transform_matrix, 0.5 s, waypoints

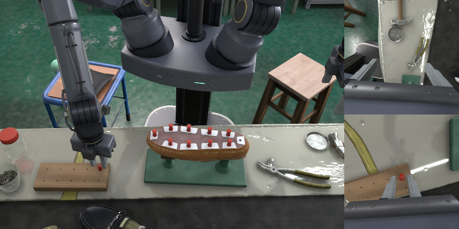R 509 -177 54, 0 0 -100, 0 100 0, 25. L 276 433 255, 0 0 -100, 98 19 0, 110. Base. Camera 1009 159 886, -66 -15 -74, -23 97 0
right matrix: -1.000 0.001 0.000 0.509 0.001 1.000 -0.002 -0.177 0.000 -0.002 -1.000 0.054; gripper: 0.025
left matrix: -0.190 0.982 -0.002 0.276 0.982 0.190 -0.001 0.433 0.000 -0.002 -1.000 0.255; gripper: 0.110
base: 0.000 0.000 0.000

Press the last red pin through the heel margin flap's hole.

right matrix: -1.000 0.001 0.001 0.509 0.001 1.000 -0.002 -0.177 -0.001 -0.002 -1.000 0.037; gripper: 0.000
left matrix: -0.190 0.982 -0.002 0.276 0.982 0.190 0.000 0.433 0.001 -0.002 -1.000 0.255
